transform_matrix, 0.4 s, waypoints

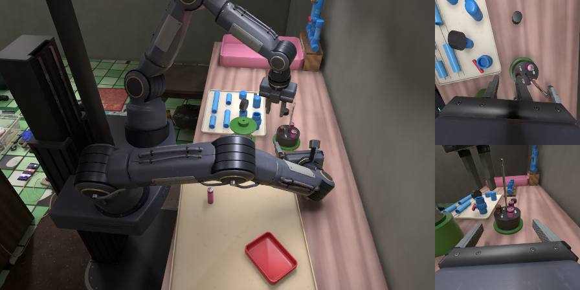R 582 98 874, -17 96 -23, 99 17 1, 110. L 511 187 942, 4 13 -99, 96 -28 0, 36. Base. Camera 397 -686 1587, -7 73 -68, 100 10 0
right matrix: -0.045 0.985 -0.166 0.582 0.221 0.172 0.960 0.098 0.974 0.007 -0.225 0.874; gripper: 0.110
left matrix: 0.275 0.961 0.041 0.511 0.951 -0.277 0.134 0.187 0.140 0.002 -0.990 0.942; gripper: 0.036
base: 0.000 0.000 0.000

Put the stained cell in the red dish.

right matrix: -0.046 0.985 -0.165 0.582 0.221 0.171 0.960 0.097 0.974 0.007 -0.226 0.874
left matrix: 0.791 0.595 0.140 0.515 0.587 -0.803 0.099 0.160 0.172 0.004 -0.985 0.935
